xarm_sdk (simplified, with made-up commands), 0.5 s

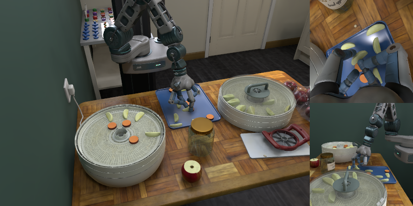R 473 169 52, 32 11 -94, -89 -31 -34, 12, tips 0 -33 162, 21 0 125, 0 -2 148, -21 0 125. Base. Camera 1352 -114 772, -79 12 -60, 18 98 -5
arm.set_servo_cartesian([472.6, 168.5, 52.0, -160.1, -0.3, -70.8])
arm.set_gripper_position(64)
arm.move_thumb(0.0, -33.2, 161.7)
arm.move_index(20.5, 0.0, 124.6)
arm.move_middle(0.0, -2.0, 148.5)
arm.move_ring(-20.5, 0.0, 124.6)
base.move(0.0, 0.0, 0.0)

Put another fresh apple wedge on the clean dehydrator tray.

arm.set_servo_cartesian([475.7, 165.8, 60.9, -160.3, -0.2, -71.6])
arm.set_gripper_position(0)
arm.move_thumb(0.0, -30.0, 161.1)
arm.move_index(20.5, 0.0, 124.5)
arm.move_middle(0.0, -6.1, 145.3)
arm.move_ring(-20.5, 0.0, 124.5)
